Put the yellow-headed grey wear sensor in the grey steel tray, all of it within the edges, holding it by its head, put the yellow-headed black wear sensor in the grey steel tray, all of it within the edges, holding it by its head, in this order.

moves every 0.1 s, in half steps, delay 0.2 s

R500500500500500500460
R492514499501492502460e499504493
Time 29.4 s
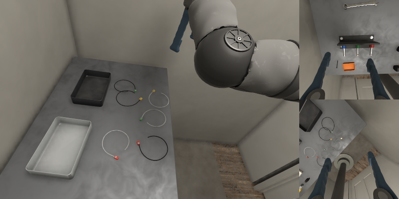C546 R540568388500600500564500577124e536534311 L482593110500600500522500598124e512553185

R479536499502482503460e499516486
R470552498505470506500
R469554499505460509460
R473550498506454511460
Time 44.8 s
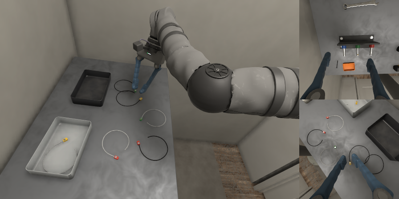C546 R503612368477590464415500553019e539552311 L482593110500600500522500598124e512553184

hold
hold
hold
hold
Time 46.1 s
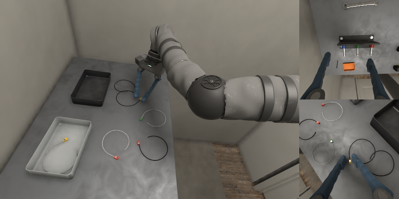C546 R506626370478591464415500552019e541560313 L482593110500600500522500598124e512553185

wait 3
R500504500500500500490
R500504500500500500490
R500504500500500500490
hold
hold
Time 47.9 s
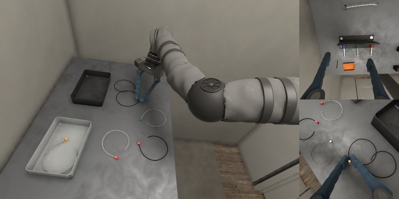C546 R505627369478591464415500552007e541561312 L482593110500600500522500598124e512553185

R448412424513528490500
R446404431514530489500
R443400438514532486500
R442396446514532486500e498474443
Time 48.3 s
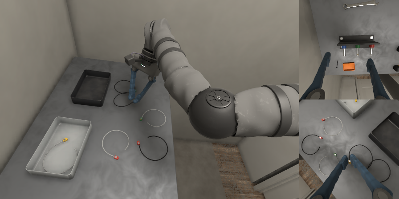C546 R498616358478593471420500560007e539556298 L482593110500600500522500598124e512553185

R440392453512532486500e500486464
R441394457512532486500e499490483
R443396460510530487500e495478494
R446402461509526488500e493464498
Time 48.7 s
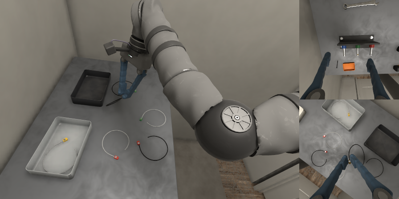C546 R490601349480596482432500573007e538552287 L482593110500600500522500598124e512553185

R454412467507518492500
R467438478
hold
hold
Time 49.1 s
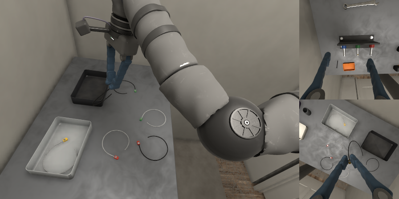C546 R481585343485598490443500582007e537548286 L482593110500600500522500598124e512553185

hold
hold
hold
hold
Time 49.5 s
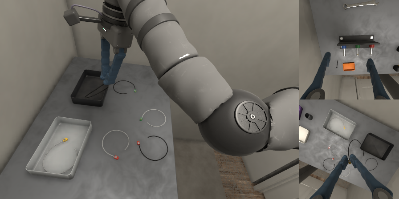C546 R479581342486599491445500583007e537545286 L482593110500600500522500598124e512553185

hold
hold
hold
hold
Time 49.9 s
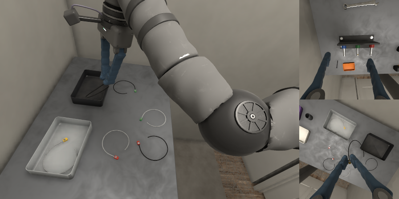C546 R479581342485598491445500583007e537545286 L482593110500600500522500598124e512553185

hold
hold
hold
hold
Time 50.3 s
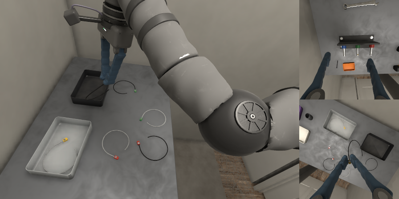C546 R479581342485598491445500583007e537545286 L482593110500600500522500598124e512553185

hold
hold
hold
hold
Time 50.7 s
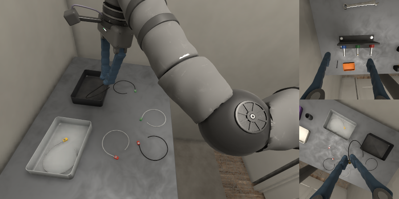C546 R479581342485598491445500583007e537545286 L482593110500600500522500598124e512553185

hold
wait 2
R484500477499508498500
R467500455495514497500
R450500430491526495500
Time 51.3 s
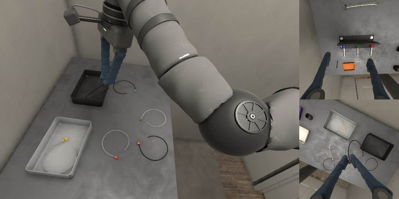C546 R479581342485598491445500583007e537545286 L482593110500600500522500598124e512553185

R440500417488536494500
R436500413486542496500
R434500409486546496500
R433502408483548495500
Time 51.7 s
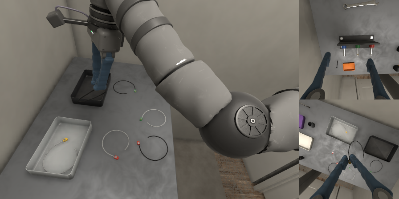C546 R474581335486598489452503587007e537546286 L482593110500600500522500598124e512553185

R433504408482548496500
R434510409482548499500
R438524411483546501500
R450552417486540501500e508536497
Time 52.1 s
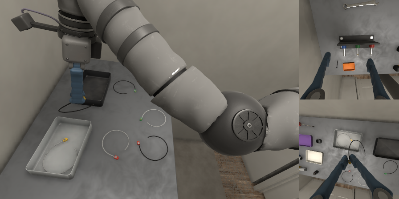C546 R463581320487598485477512597007e537547287 L482593110500600500522500598124e512553185

R464584429488530501500e516564498
R487612451491520502500e525596506
R505628471e533612510
R514630486497504502500e538610516
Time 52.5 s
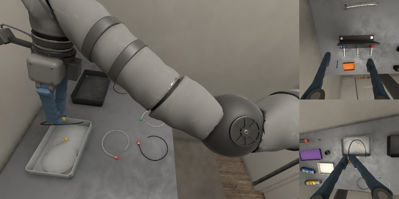C546 R454587307484597481499519598007e538551288 L482593110500600500522500598124e512553185

R515626493e536596520
R509614495e533576525
R504600499e527558527
R500584500e519540521
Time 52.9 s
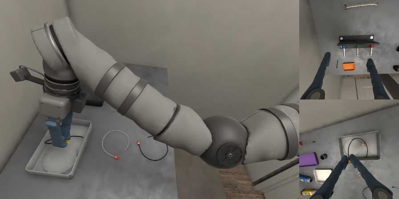C546 R455604303482596480503521598007e543566290 L482593110500600500522500598124e512553185

R498570501e514526512
R498556501
R498542501
R500530500
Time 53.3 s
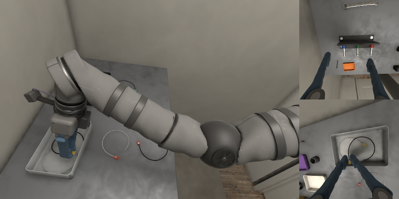C546 R456619303483596480503521598007e546574293 L482593110500600500522500598124e512553184

R500520500
R500512500
hold
hold
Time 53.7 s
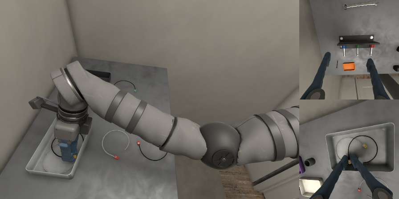C546 R456626303482596480503521598007e547575293 L482593110500600500522500598124e512553185

hold
R500500500500500500507
hold
hold
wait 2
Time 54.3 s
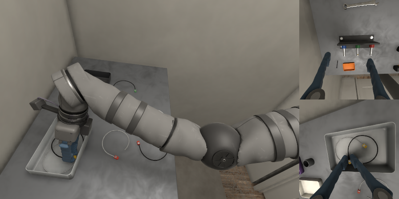C546 R456627303482596480503521598007e547575293 L482593110500600500522500598124e512553185

hold
hold
hold
R500474500
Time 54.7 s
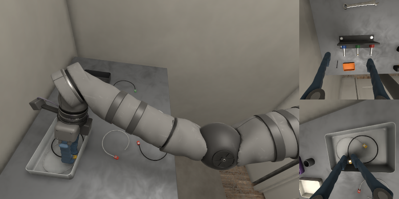C546 R456626303482596480503521598014e547575293 L482593110500600500522500598124e512553185

R498444501
R499404506
R501382512500500500536e482468522
R506374531e481466540
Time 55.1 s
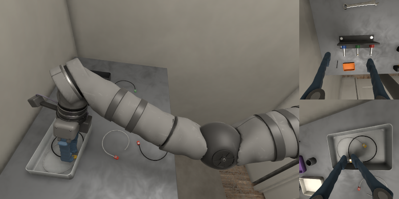C546 R456622303482596480503521598014e546575293 L482593110500600500522500598124e512553185

R512376551
R517388570
R519402582
R519420582
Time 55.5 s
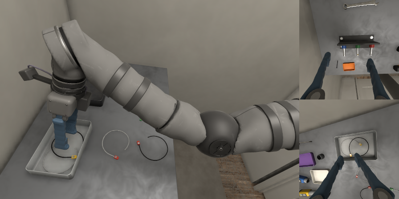C546 R457604308482596480503520598050e544570297 L482593110500600500522500598124e512553184

R515436574
R512458551
R506476531
hold
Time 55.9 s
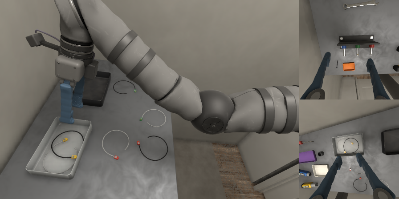C546 R459591320482596480503521598050e542565308 L482593110500600500522500598124e512553184

hold
hold
hold
hold
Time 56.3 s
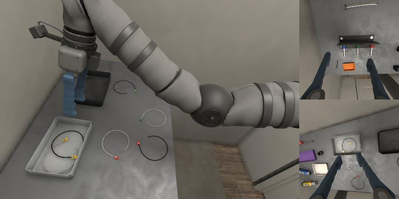C546 R460589323482596480503521598050e542564311 L482593110500600500522500598124e512553184

hold
hold
hold
hold
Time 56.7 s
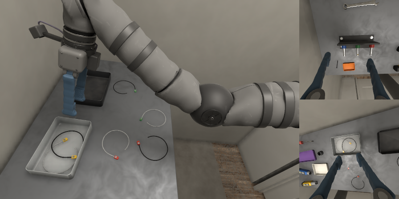C546 R460589323482596480503521598050e542564311 L482593110500600500522500598124e512553185

hold
hold
hold
hold
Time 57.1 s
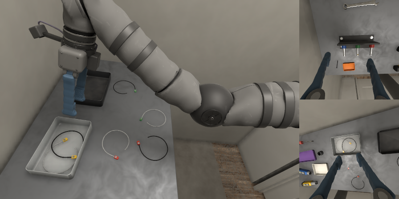C546 R460589323482596480503521598050e542563311 L482593110500600500522500598124e512553185

done
